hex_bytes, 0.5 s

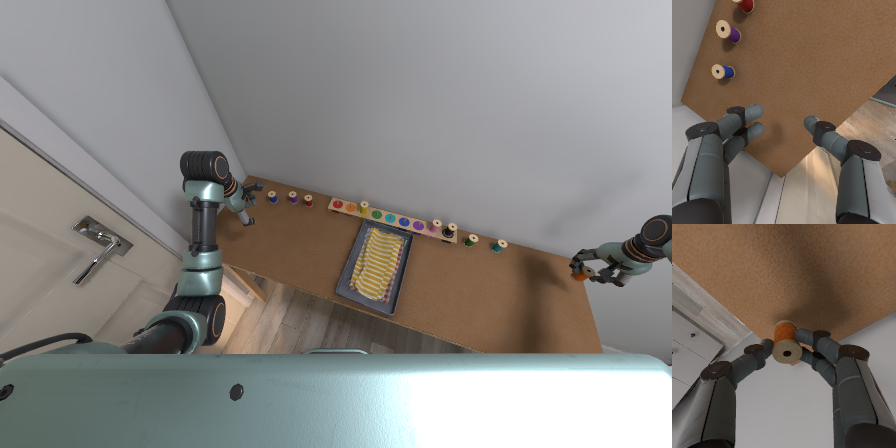R 728 617 243, 17 99 4, -55 6 83, 22, tips 0 -18 145, 12 20 147, -12 20 146. L -265 560 420, 6 97 22, 25 20 -95, 44, tips 0 31 146, 12 -30 146, -12 -30 147. Base. Head 0 56. Camera 732, 0 83 56, 100 0 0

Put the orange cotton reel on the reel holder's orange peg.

A62B1C71C80581A5DCF1E800800800800800800800800800800800800800800800A66800800800800800800800800800800800800800800
